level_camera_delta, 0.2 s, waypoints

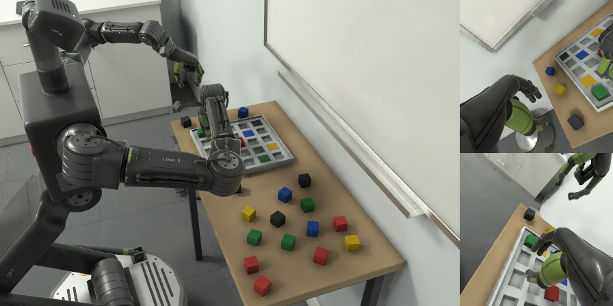R -101 839 1207, 4 100 0, -22 0 97, 36, tips 15 21 124, 24 72 125, 6 72 125, -10 41 60, -21 40 55. L -168 756 1395, 0 100 0, -95 0 -31, 38, tips 16 -20 124, 24 -73 126, 6 -73 125, -10 -40 66, -22 -39 59. Base. Camera 1669, -2 61 79, 100 3 0

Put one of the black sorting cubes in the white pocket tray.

R516500451500509501501t500500500i500501500m500499500r500500504l500500502 L500500500500500500499t500501500i500500500m500499500r500500500l500500500 B500500500
